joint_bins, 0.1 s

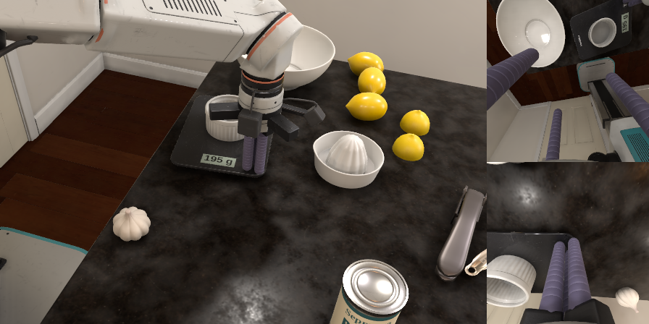R joints 109 1 55 64 -32 -83 20, 690 49 31, 0 0 -100, 82 -57 0, 9. L joints 156 37 34 94 -12 -102 61, 579 282 298, 0 0 -100, 0 -100 0, 116. Torso joints 739. Camera 821 -586 602, -17 73 -66, 96 28 6

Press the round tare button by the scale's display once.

129 128 128 128 129 127 128 1 128 128 128 128 128 128 128 255 128
